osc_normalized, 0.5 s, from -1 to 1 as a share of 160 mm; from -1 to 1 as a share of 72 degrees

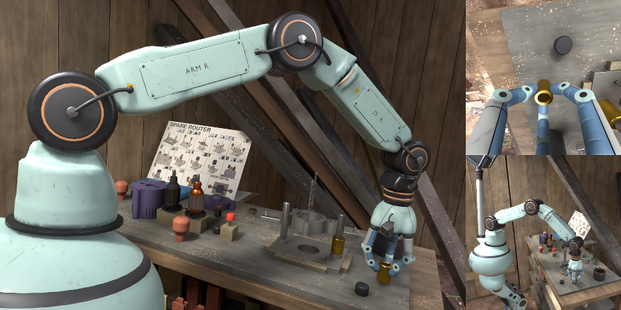R 255 -574 61, 0 -1 -100, 80 60 -1, 23, tips 0 -19 147, 17 10 146, -18 10 147. Base. Camera -543 -317 422, 97 13 -18, 15 -98 9

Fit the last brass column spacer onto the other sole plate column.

[0.079, 0.147, 0.548, 0.000, 0.000, 0.000, 0.88, 0.000, 0.000, 0.000, 0.000, 0.000, 0.000, 0.000, 0.000, 0.000, 0.000, 0.000, 0.000]
